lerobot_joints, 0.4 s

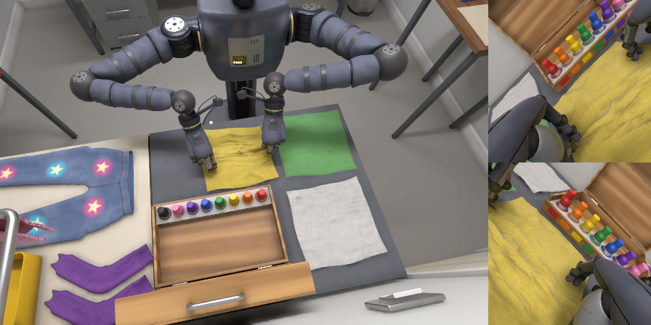R joints 86 64 -88 139 55 -73 65, 433 -181 15, 0 0 -100, 97 24 0, 67, tips 15 5 124, 23 87 125, 6 88 125, -9 40 66, -21 39 60. L joints 107 27 -105 131 60 -79 100, 425 26 33, 0 0 -100, -99 16 0, 0, tips 14 -42 122, 23 -47 125, 6 -52 123, -10 -43 56, -22 -42 51. Torso joints 518. Base. Camera 855 -103 863, -41 5 -91, 14 99 -1
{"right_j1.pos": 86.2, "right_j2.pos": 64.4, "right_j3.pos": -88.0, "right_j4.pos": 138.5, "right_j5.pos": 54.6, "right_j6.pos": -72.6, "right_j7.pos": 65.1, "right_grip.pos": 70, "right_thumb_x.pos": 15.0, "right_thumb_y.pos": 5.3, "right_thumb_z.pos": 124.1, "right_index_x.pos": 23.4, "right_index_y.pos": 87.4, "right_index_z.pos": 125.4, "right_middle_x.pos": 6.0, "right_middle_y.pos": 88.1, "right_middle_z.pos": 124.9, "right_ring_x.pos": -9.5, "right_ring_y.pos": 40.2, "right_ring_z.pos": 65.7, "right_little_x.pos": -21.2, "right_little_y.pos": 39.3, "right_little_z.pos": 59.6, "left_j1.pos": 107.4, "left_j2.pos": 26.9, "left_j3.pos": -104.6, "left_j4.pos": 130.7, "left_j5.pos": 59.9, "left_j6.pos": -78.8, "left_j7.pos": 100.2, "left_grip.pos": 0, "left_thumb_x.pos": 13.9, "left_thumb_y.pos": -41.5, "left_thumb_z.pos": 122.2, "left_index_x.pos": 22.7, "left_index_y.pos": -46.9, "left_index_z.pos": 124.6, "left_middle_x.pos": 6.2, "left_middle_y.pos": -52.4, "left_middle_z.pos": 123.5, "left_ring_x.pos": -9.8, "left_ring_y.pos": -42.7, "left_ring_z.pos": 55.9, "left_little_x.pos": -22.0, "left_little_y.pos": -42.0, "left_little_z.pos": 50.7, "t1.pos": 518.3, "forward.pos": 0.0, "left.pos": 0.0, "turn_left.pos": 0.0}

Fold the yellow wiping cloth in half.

{"right_j1.pos": 86.1, "right_j2.pos": 64.4, "right_j3.pos": -88.2, "right_j4.pos": 138.4, "right_j5.pos": 54.7, "right_j6.pos": -72.5, "right_j7.pos": 65.0, "right_grip.pos": 44, "right_thumb_x.pos": 15.0, "right_thumb_y.pos": 13.6, "right_thumb_z.pos": 124.1, "right_index_x.pos": 23.4, "right_index_y.pos": 78.8, "right_index_z.pos": 125.4, "right_middle_x.pos": 6.0, "right_middle_y.pos": 81.8, "right_middle_z.pos": 125.0, "right_ring_x.pos": -9.5, "right_ring_y.pos": 40.2, "right_ring_z.pos": 65.4, "right_little_x.pos": -21.0, "right_little_y.pos": 39.4, "right_little_z.pos": 59.3, "left_j1.pos": 107.4, "left_j2.pos": 26.9, "left_j3.pos": -104.6, "left_j4.pos": 130.6, "left_j5.pos": 59.9, "left_j6.pos": -78.8, "left_j7.pos": 100.1, "left_grip.pos": 0, "left_thumb_x.pos": 16.4, "left_thumb_y.pos": -49.4, "left_thumb_z.pos": 119.2, "left_index_x.pos": 21.1, "left_index_y.pos": -41.4, "left_index_z.pos": 122.4, "left_middle_x.pos": 5.8, "left_middle_y.pos": -50.2, "left_middle_z.pos": 121.9, "left_ring_x.pos": -10.0, "left_ring_y.pos": -42.1, "left_ring_z.pos": 56.2, "left_little_x.pos": -21.5, "left_little_y.pos": -41.3, "left_little_z.pos": 51.1, "t1.pos": 518.2, "forward.pos": 0.0, "left.pos": 0.0, "turn_left.pos": 0.0}
